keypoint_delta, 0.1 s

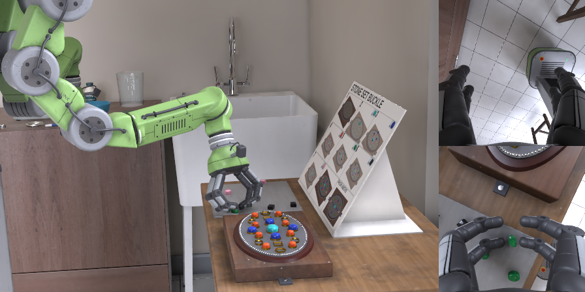R 25 525 1584, 21 91 -37, -86 0 -50, 21, tips 18 -19 130, 18 19 130, -18 19 131, -18 -19 131. L -458 455 2163, 0 100 0, 48 0 -88, 126, tips 18 74 147, 18 -74 147, -18 -74 147, -18 74 147. Base. Camera 541, -1 23 97, 100 4 0

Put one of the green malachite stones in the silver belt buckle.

R499506499496501499504501503t500500501i500500501m500500500r500500500 L500500500500500500500500500 B500500500
